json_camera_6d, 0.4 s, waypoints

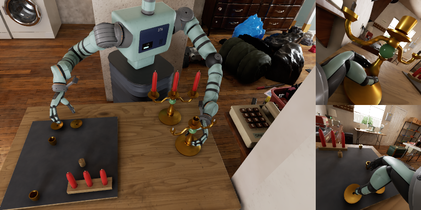R -413 51 905, 38 85 37, -51 52 -68, 66, tips 13 0 104, 18 79 106, 3 78 106. L 149 153 909, -86 47 -19, -48 -65 59, 32, tips 13 -15 105, 18 -59 106, 4 -60 106. Base. Camera 790, 7 -70 -71
{"right": {"position": [-0.413, 0.051, 0.905], "rotation": [0.771, -0.070, -0.633, -0.511, 0.524, -0.681], "gripper": 0.066, "thumb": [0.013, 0.000, 0.104], "index": [0.018, 0.079, 0.106], "middle": [0.003, 0.078, 0.106]}, "left": {"position": [0.149, 0.153, 0.909], "rotation": [-0.156, -0.598, -0.786, -0.482, -0.649, 0.589], "gripper": 0.032, "thumb": [0.013, -0.015, 0.105], "index": [0.018, -0.059, 0.106], "middle": [0.004, -0.060, 0.106]}, "base": [0.000, 0.000, 0.000]}

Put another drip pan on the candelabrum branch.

{"right": {"position": [-0.499, 0.033, 0.954], "rotation": [0.468, 0.066, -0.881, -0.844, 0.330, -0.424], "gripper": 0.065, "thumb": [0.013, 0.000, 0.104], "index": [0.018, 0.078, 0.106], "middle": [0.003, 0.078, 0.106]}, "left": {"position": [0.149, 0.153, 0.908], "rotation": [-0.157, -0.597, -0.787, -0.482, -0.649, 0.588], "gripper": 0.017, "thumb": [0.014, -0.035, 0.100], "index": [0.017, -0.047, 0.102], "middle": [0.004, -0.052, 0.103]}, "base": [0.000, 0.000, 0.000]}
